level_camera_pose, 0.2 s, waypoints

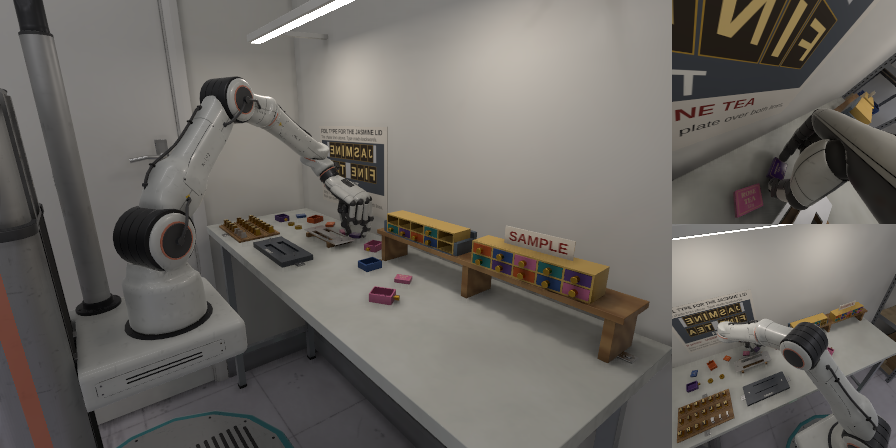R 54 379 1214, 2 100 -1, 86 -2 -51, 19, tips 21 37 177, 22 92 178, 9 61 94, -14 58 83, -30 58 75. Base. Camera 405, -1 28 96, 100 4 0
R514595554502600499586498449019t500500500i500500500m500500500r500500500l500500500 B500500500

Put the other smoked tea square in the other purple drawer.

R503588564502600500599498489005t501508498i501493498m500501497r499502497l500501497 B501500500
